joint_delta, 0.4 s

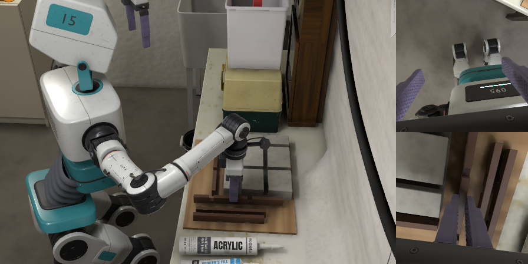R joints 1 105 15 101 -72 103 -136, 353 -482 913, -1 0 -100, -49 -87 0, 11. L joints 164 16 -112 72 -23 115 -123, 291 92 1194, 0 0 -100, 0 -100 0, 128. Torso joints 194. Base. Camera -203 -1470 2055, 32 71 -62, 90 -43 -2

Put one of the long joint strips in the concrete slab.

R410631556419606461623489 B500500500
